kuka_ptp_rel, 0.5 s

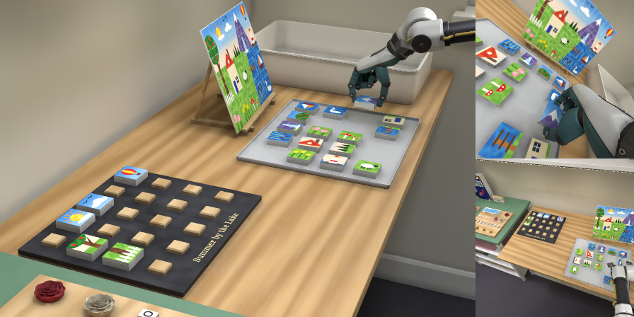R joints -2 62 66 55 -40 16, 372 -715 66, 0 0 -100, 84 -54 0, 30, tips 16 16 124, 15 77 125, 6 44 65, -10 42 58, -22 41 53. Torso joints 399. Base. Camera 949 934 686, -14 -90 -42, -99 14 3

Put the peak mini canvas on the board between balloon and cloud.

PTP_REL {A1 -4.46, A2 -1.90, A3 10.41, A4 -17.57, A5 -6.14, A6 26.82}
GRIP(14.2)
SET_thumb({thumb_x 0.0, thumb_y 5.3, thumb_z -0.2})
SET_index({index_x 0.9, index_y -5.6, index_z -1.3})
SET_middle({middle_x 0.0, middle_y 0.6, middle_z -3.3})
SET_ring({ring_x 0.0, ring_y 0.5, ring_z -1.2})
SET_little({little_x -0.3, little_y 1.0, little_z -2.5})
